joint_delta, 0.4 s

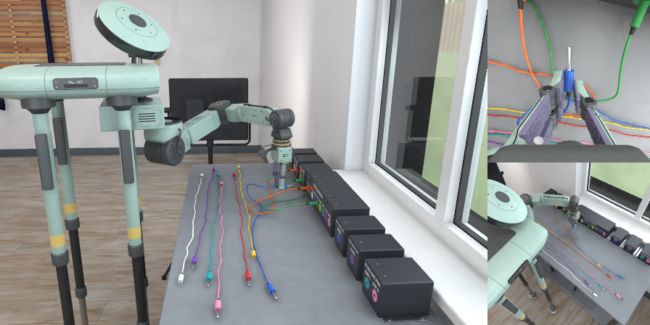R joints -49 102 80 118 -105 -93 -70, 639 -82 91, 0 0 -100, 1 -100 0, 12. Torso joints 591. Base. Camera 155 -1431 597, 24 93 -29, 97 -25 0

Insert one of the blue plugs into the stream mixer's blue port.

R575473533454540506590488 B500500500
